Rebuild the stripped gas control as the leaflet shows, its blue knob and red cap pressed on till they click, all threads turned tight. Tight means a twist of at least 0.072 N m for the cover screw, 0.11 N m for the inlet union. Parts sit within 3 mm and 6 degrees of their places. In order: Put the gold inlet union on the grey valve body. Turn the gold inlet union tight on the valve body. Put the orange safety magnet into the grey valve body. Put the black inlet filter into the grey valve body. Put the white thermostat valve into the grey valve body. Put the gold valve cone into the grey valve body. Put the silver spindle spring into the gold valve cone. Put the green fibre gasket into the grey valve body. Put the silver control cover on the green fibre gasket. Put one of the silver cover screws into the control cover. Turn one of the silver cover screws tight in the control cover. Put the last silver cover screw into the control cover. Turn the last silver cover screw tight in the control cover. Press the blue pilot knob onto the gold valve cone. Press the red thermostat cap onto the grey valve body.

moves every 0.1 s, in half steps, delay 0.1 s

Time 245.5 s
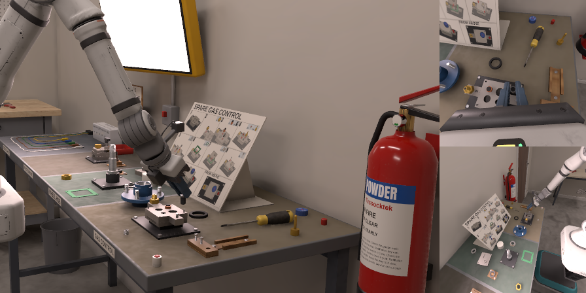C511 R477594578544576547574499432012e404471560

R458524507500494502500
R484522503500496502500
hold
hold
hold
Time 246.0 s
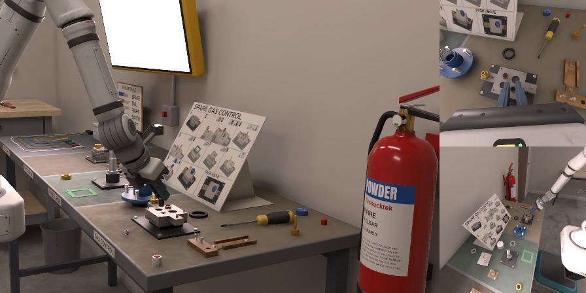C511 R466597580540577549577500436012e402469560

hold
R500500500
hold
hold
R504514506
R507526511
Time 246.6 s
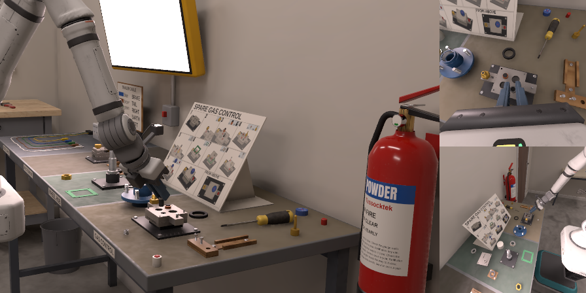C511 R466597580540577549577500436012e402469560

R507528509
R502520504
R500510500
R500504498
hold
